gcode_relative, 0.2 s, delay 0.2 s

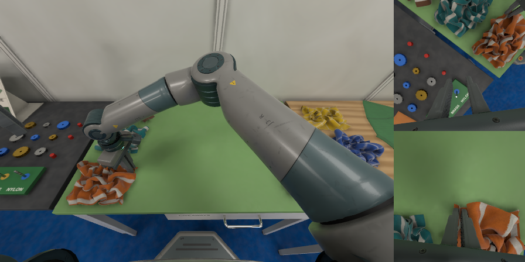R 419 276 814, 0 0 -100, -99 16 0, 7. L 446 571 1028, 0 0 -100, -69 -72 0, 31. Base. Head 0 48. Camera 132 4 1367, 67 0 -74, 0 -100 0

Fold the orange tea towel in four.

T1 G91 G1 X1.0 Y-0.9 Z5.2 A-0.1 B0.2 C0.0 S1.6
